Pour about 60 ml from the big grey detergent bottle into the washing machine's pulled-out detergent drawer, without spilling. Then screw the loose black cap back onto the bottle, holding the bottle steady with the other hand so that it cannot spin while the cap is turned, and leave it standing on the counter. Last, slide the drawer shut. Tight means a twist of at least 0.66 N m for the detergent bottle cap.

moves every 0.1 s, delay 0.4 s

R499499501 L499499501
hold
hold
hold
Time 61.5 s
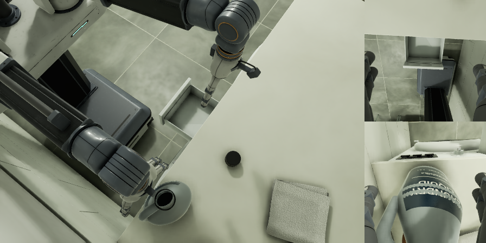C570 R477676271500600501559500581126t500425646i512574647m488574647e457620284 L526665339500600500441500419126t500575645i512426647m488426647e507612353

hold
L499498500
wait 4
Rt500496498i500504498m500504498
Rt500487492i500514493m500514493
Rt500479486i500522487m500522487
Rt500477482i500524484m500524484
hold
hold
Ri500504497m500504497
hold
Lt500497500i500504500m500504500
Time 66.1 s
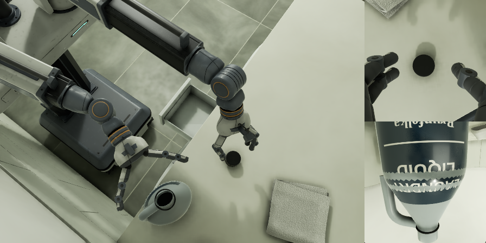C570 R484683271559521422580500560126t500398625i512603629m488603629e425666329 L540695299520587454409500459071t500545646i512456647m488456647e508644342

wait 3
R499500500 L499500500
R499505500e499507500 L499505501e500507500
R499514501e499515500 L499514501e500516500
R499522501e500523500 L499522501e500523500
R499525501e500525500 L499525500e500526500
R499522500e500523500 L499522500e500523500
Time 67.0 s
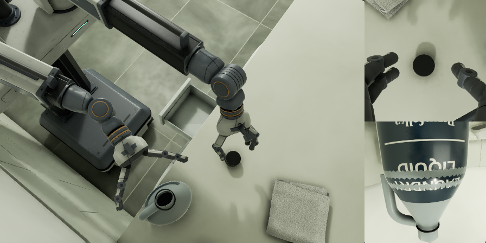C570 R483683271559521422580500560126t500398625i512603629m488603629e424666329 L540695299520587454409500459071t500545646i512456647m488456647e508645342

R499518500e500519500 L499517500e500519500
R499511501e499514500 L499511501e500513500
R499504501e499507500 Le500507500
hold
hold
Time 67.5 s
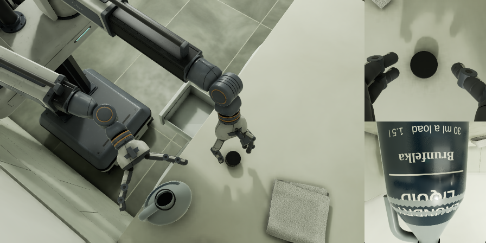C570 R483693271559521422580500560126t500398625i512603629m488603629e424676329 L540705299520587454409500459071t500545646i512456647m488456647e508655342

hold
hold
R502499497t500503503i500496502m500496502 L500501499t500497500i500503500m500503500
R505498493500502500500t500512510i500487508m500487508 L501504498
R509498487500503500500t500512510 L502509497t500487498i500510499m500510499
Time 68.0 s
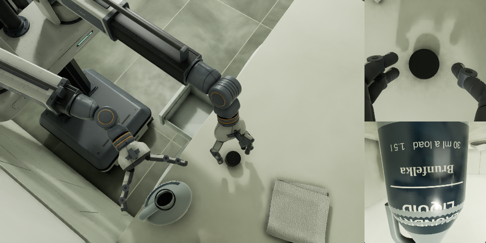C570 R483696271559521422580500560126t500398625i512603629m488603629e424679329 L540709299520587454409500459071t500545646i512456647m488456647e508658342

R511498485500503500500t500502502i500499501m500499501 L502511497t500498500i500502500m500502500
R511499484500502500500t500509505i500493504m500493504 L501512498t500488498i500510499m500510499
R509499487t500501501i500501499m500501499 L500510499t500503500i500498500m500498500
R506499490t500510506i500494503m500494503 L500507500
R504498494t500499500i500498501m500498501 L500504501t500506501
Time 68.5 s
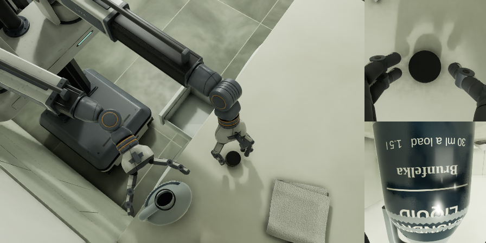C570 R486696268557521420582500558126t500408634i512592635m488592635e428679327 L541711298520587454409500459058t500538645i512462646m488462646e509660342

R502498497t500503502i500493504m500493504 L499501501
Rt500510505i500487507m500487507
Rt500501501i500498501m500498501 Lm500499501
Rt500496498i500504498m500504498 Lm500499501
hold
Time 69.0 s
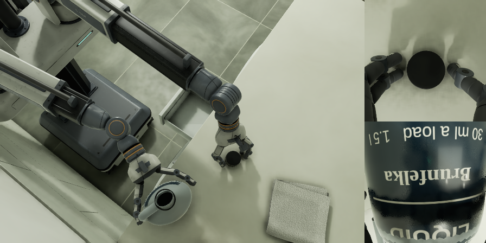C570 R490696262556521420582500557126t500413637i512588637m488588637e433680322 L542716297521587454409500459060t500539645i512461646m488462646e509664341

Rt500502502i500498502m500498502 Lt500495500i500505500m500505500
Rt500504503i500496503m500496503
Rt500505503i500495503m500495503 Lt500495500
Rt500505503i500495503m500495503 Lt500495500i500505500m500505500
Rt500504503i500496503m500496503 Lt500495500i500505500m500505500
